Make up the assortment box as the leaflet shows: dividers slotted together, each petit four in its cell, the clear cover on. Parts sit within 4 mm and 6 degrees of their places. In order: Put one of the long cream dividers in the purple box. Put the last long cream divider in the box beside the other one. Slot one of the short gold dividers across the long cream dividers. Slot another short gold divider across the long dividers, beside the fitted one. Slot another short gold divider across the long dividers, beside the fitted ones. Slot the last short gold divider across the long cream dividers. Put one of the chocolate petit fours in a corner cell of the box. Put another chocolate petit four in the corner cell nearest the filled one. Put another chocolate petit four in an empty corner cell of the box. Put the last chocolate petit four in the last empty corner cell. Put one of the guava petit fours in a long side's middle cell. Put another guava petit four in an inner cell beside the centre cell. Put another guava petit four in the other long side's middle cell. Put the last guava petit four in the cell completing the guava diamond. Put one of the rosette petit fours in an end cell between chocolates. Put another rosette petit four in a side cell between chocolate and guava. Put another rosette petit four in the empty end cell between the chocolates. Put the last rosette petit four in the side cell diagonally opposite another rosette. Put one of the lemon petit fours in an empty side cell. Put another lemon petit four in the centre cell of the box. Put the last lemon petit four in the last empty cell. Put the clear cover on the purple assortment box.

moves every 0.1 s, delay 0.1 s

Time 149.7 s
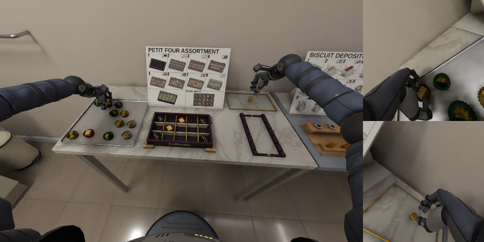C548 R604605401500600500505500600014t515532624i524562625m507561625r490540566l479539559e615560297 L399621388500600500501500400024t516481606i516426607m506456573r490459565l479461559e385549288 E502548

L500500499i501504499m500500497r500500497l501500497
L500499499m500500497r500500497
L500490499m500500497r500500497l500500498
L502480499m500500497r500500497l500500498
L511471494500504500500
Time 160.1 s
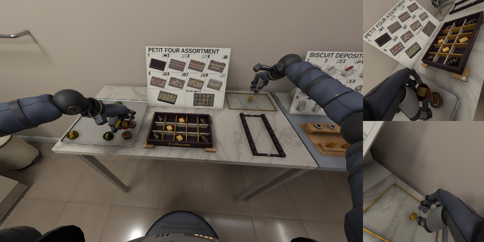C548 R604605401500600500505500600014t515532624i524562625m507561625r490540566l479539559e615560297 L448609339500600500446500416024t516480606i517426608m506455565r490458558l478459552e375548271 E502548

L554499502500494500500
L555499502500494499500
L555500502500494499500
L554500502501494500500
L554499502501494500500e547496541
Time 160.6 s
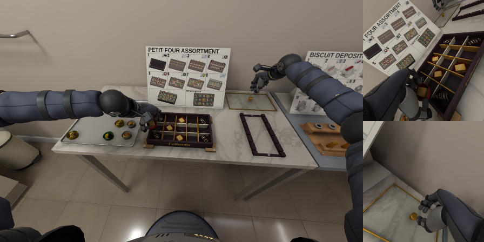C548 R604605401500600500505500600014t515532624i524562625m507561625r490540566l479539559e615560297 L477609341500600500455500411024t516480606i517426608m506455565r490458558l478459552e393545296 E502548

L554499502500494500500e549494537
L554499502500494500500e552497533
L554500502500494500500e555500529
L550503502500495500500e552503523
L544506501501496499500e548506517
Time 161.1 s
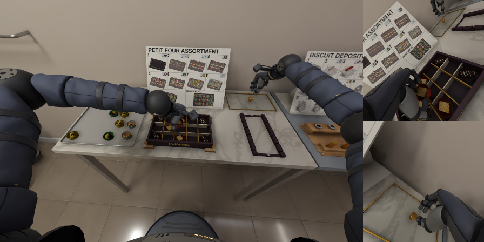C548 R604605401500600500505500600014t515532624i524562625m507561625r490540566l479539559e615560297 L506609343499600500465499406024t516480606i517426608m506455565r490458558l478459552e421544313 E502548

L529510501501497499500e532508510
L513513500
L502511500
hold
L499501500
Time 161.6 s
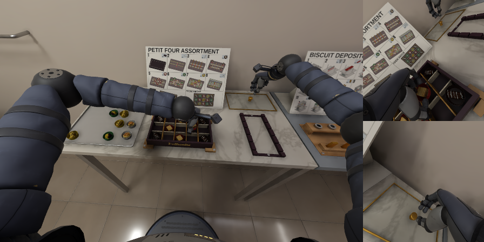C548 R604605401500600500505500600014t515532624i524562625m507561625r490540566l479539559e615560297 L517614343500600500468500405024t516480606i517426608m506455565r490458558l478459552e429547316 E502548

hold
hold
L499502499500498500500
L498504498499497501500
L498506498499498501500
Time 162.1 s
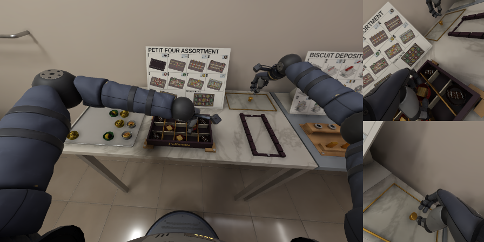C548 R604605401500600500505500600014t515532624i524562625m507561625r490540566l479539559e615560297 L516615343500600500470500405024t516480606i517426608m506455565r490458558l478459552e430548317 E502548

L499508499500499500500
hold
L500502500
hold
hold
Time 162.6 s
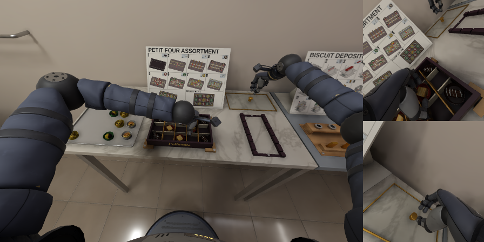C548 R604605401500600500505500600014t515532624i524562625m507561625r490540566l479539559e615560297 L516617343500600500471500404024t516480606i517426608m506455565r490458558l478459552e430549317 E502548

Lt501497500
Lt500499500i500502500
Lt500501500i500499500
Lt499502500i500498500
Li500498500
hold
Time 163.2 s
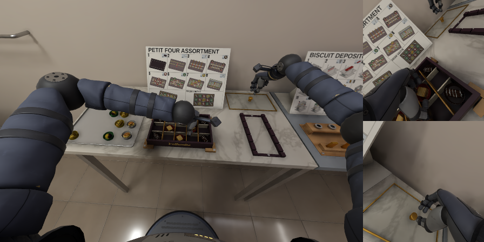C548 R604605401500600500505500600014t515532624i524562625m507561625r490540566l479539559e615560297 L516617343500600500471500404027t516482607i517424608m506455565r490458558l478459552e430549317 E502548

Li500499500m500500502r500501502l500500501
L499493500t500501500m500501505l500501504
L497485501i499499500m500501507r500502503l500501503
L485482507500501500500r500502503
L469484514500503500500m500500504r500502503l500500502
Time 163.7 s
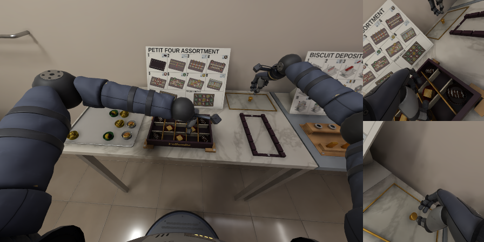C548 R604605401500600500505500600014t515532624i524562625m507561625r490540566l479539559e615560297 L515613343500600500471500404028t515483607i516423608m506456571r490460561l478460555e429548316 E502548

L457490519500504500500r500500502e459493485
L452497521500504500500r500500502e457496482
L451500522500505500500m500500501l500500502e457498479
L451501522500505500500r500499503l501501503
L451501522500504500500
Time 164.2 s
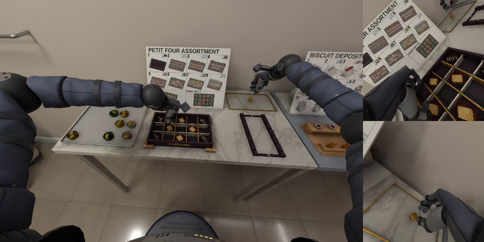C548 R604605401500600500505500600014t515532624i524562625m507561625r490540566l479539559e615560297 L489610354500600500463500407028t515483607i516422608m506456574r491461565l478460559e405545305 E502548

L451501522500504500500
L451501522500505500500
L451501523500505500500e477499480
L452501522500504500500
L452500522500504500500
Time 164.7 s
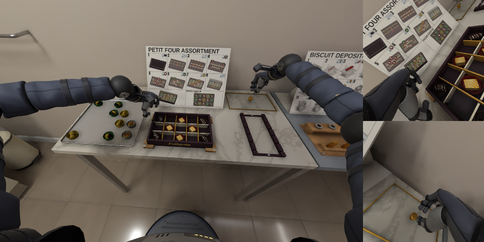C548 R604604401500600500505500600014t515532624i524562625m507561625r490540566l479539559e615560297 L465610365500600500456500410028t515483607i516422608m506456574r491460566l479461560e393546296 E502548

L451501522500505500500
L451501522501505500500
L451501522501505500500
L452501522500504500500e496505496
L452500522500504500500
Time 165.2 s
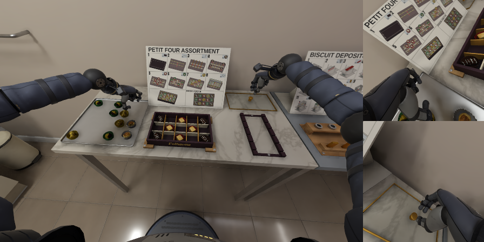C548 R604604401500600500505500600014t515532624i524562625m507561625r490540566l479539559e615560297 L437611377500600500448500415028t515483607i516422608m506456574r491460566l479461560e385550288 E502548

L452501522500505501500
L455505520500505501500
L460508518501504500500
L473512512501503500500
L488514506
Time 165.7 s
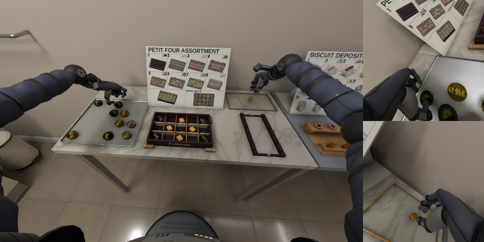C548 R604605401500600500505500600014t515532624i524562625m507561625r490540566l479539559e615560297 L415614387501600500442501419028t515483607i516422608m506456574r491460566l479461560e387556291 E502548

L498510502
L499504500
hold
hold
L500505499
